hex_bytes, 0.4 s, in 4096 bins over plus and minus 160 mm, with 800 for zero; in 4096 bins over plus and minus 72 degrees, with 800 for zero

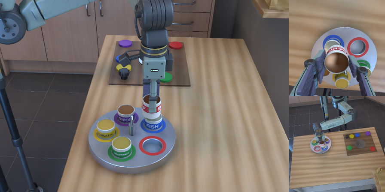R 26 533 707, -1 100 1, 5 1 -100, 48. Camera 659, 1 59 81, 100 -1 0

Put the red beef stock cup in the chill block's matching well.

7F6B2896F800800800A0E
